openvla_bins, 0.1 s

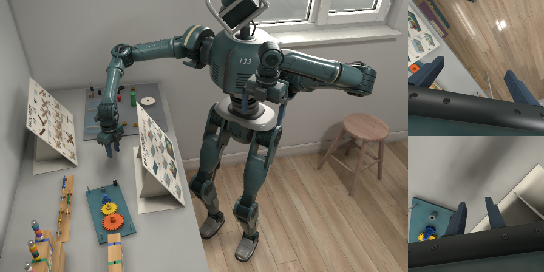R -384 67 1578, -2 78 62, 48 -54 69, 34. L 182 -66 1177, -2 78 63, 84 35 -41, 110. Base. Camera 1932, 2 -78 -63

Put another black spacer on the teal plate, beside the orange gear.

125 117 142 127 130 130 79 128 128 128 128 128 128 255 128 128 128
